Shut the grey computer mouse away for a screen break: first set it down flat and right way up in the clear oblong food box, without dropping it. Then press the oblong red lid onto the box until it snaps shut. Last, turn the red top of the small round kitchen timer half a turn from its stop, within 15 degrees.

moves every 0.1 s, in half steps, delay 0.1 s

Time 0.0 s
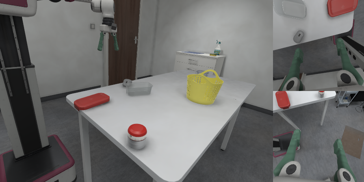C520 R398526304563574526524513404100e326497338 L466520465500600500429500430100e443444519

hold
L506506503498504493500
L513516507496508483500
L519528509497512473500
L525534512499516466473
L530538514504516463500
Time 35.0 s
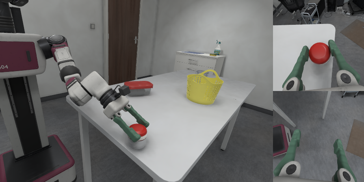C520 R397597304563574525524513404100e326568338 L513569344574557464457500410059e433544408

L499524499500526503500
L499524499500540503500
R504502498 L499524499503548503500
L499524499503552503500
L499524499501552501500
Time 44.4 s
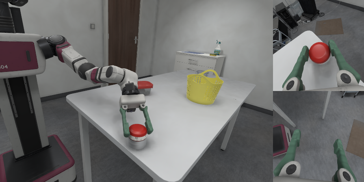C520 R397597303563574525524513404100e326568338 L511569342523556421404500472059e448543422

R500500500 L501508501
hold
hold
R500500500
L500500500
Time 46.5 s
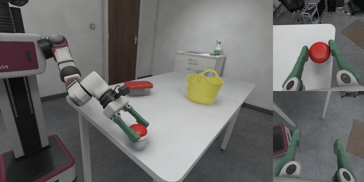C520 R398597303563574526524513404100e326568338 L513569344574557465458500409059e433544408

L500512500
L500522500500502500500
L500524500500512503500
L499524499502526504500
L499524499502540504500
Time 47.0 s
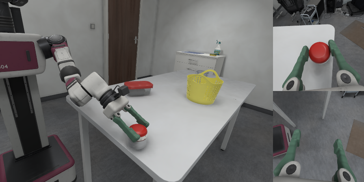C520 R397597304563574525524513404100e326568338 L513569344572556460452500413059e434548411

L499524499502550504500
L499524499503552503500
L499524499503552503500
L499524499504554501500
L499524499504552501500
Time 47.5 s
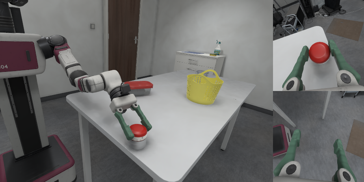C520 R397597304563573525524513404100e326568338 L512569342546556431417500444059e442550420

L497524500504544501500
L499524501503534503500
L501524501503520503500
hold
L503524503
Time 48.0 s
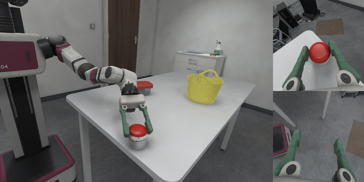C520 R397597304563573525524513404100e326568338 L511569342523556420404500472059e448542422

hold
hold
L503516503
L503510503503500503519
R501502499 L503508503
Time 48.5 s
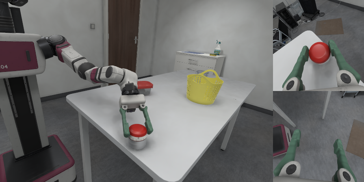C520 R397597304563574525524513404100e326568338 L511569342523556421404500472059e448543422

hold
hold
hold
hold
hold
